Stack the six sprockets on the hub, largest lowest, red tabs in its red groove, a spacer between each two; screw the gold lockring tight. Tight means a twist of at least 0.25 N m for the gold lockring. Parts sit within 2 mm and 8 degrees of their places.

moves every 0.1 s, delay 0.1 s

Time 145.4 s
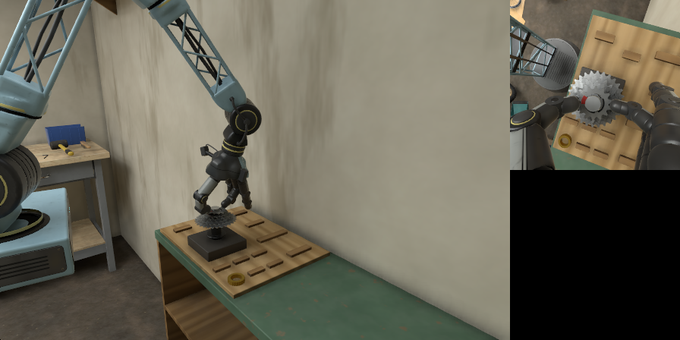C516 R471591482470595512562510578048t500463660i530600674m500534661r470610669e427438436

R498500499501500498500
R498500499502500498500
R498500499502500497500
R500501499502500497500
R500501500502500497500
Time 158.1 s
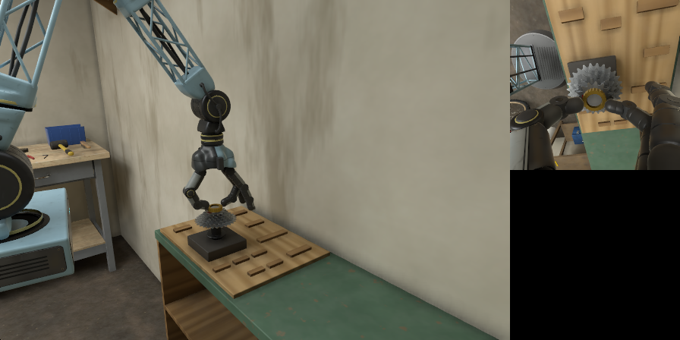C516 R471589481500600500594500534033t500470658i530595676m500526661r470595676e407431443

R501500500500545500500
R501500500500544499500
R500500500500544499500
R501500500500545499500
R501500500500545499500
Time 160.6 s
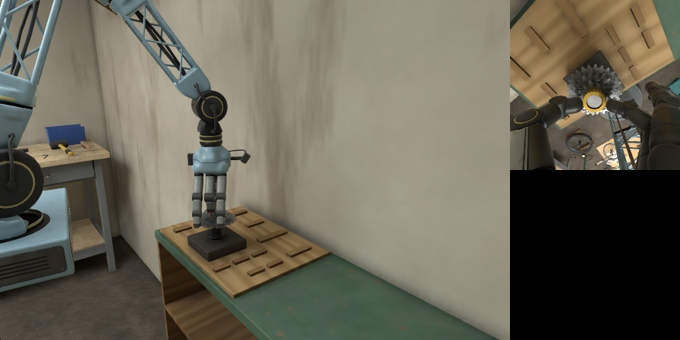C516 R470589481501600500504500400037t500468658i530595676m500528661r470595676e400432454

R501500500500456500500i500518489m500503499r500520488
R501500500500456500500i500515490r500519486
R501500499500456500500i500513490r500513490
R501500499500456500500i500511491r500509493
R501499500500456500500r500506496
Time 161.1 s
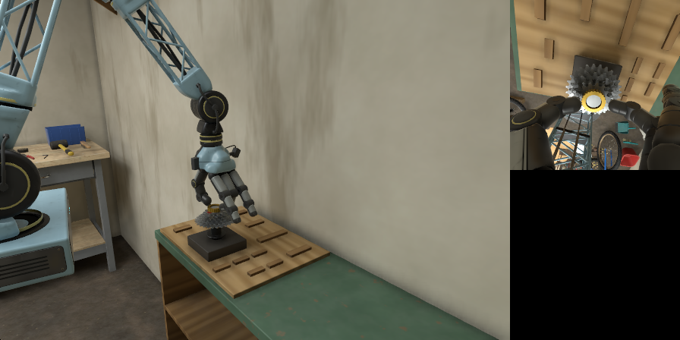C516 R471589481501600500578499437043t500466658i530618662m500532660r470620660e403431449

R500499501499456501500i500504496
R500500501499456501500i500502498
R501501501500456500500
R501500500501457500500r500502498
R500499500500457500500
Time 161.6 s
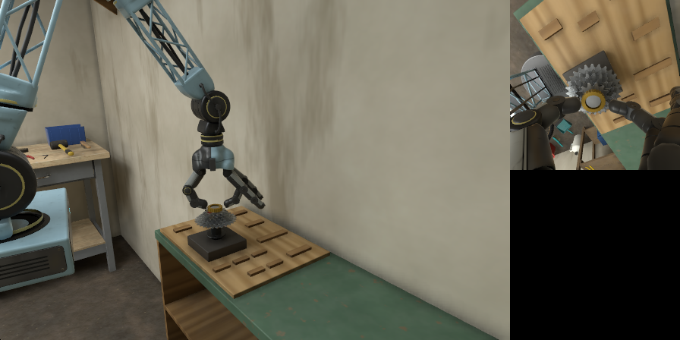C516 R471589481501600500599499517044t500465658i530624657m500532660r470623659e406431445

R500500500500456500500
R500500501500456500500
R500500500500456500500
R500500500500456500500
R500500501500456500500
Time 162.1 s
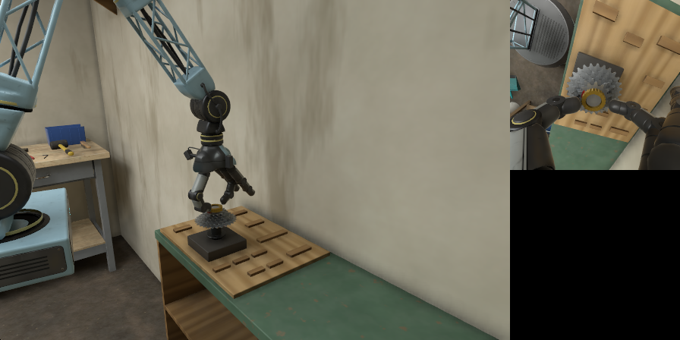C516 R471589481501600500553499585044t500465658i530624657m500532660r470623659e409431440

R500500501499456500500
R500500500499456500500
R499500500500457501500
R499500500500457501500
R500500500500456500500
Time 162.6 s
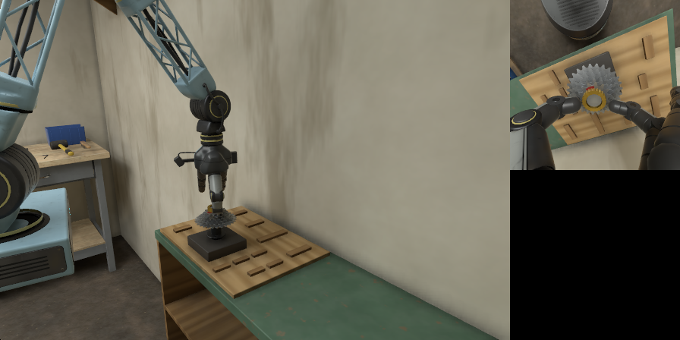C516 R471589482500600500471500596044t500465658i530624657m500532660r470623659e412431436

R500500500500456500500
R499500500500456500500
R499500500500455500500
R499500500500454500500
R500500500500454500500
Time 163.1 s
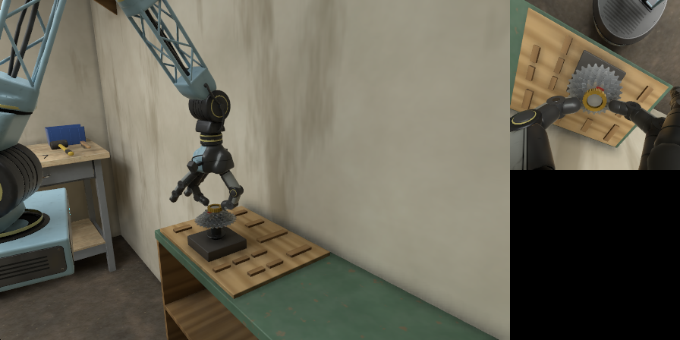C516 R470589482501600500409501541044t500465658i530624657m500532660r470623659e415432431

R500500500500454500500t500503499m500499500r500502498
R499500499500454500500t500502500
R499500499500455500500t500504499i500499502m500495499r500501499
R499500499500462500500t500503500i500501500m500498500r500502498
R500500500500478500500t500505500m500495500r500503497
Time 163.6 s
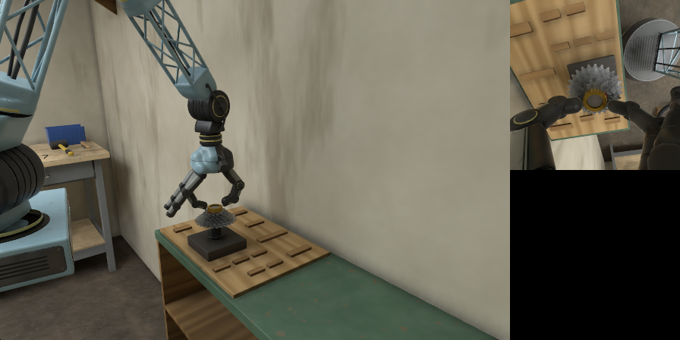C516 R470589482501600500410501456038t500468658i530624657m500530660r470622660e419433424

R500500500500491500500m500496500
Rt500504500m500495500
R500500500500509500500t500499499m500499499
R500500500500528500500t500503498i500497502m500494498r500501499
R500500501500542500500t500506496i500494505m500489495r500497502
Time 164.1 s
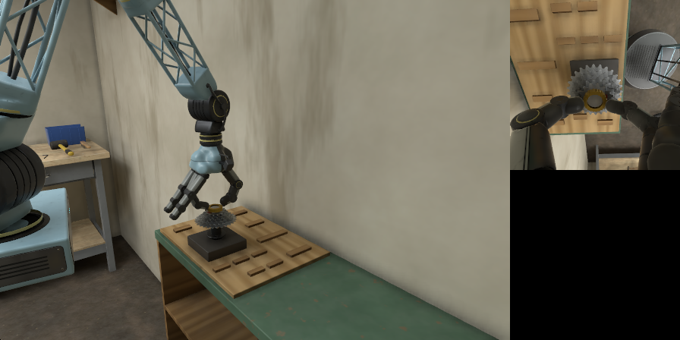C516 R470589481501600500411501453034t500470658i530625657m500527660r470621660e420433423

R500500501500546500500t500508496i500491508m500487494r500493505
R501500500500546500500t500509496i500492506m500486494r500493506
R501500500500545500500t500509497i500494504r500496503
R501500500500545500500i500495504r500498501
R501500500500545500500i500493504r500498501
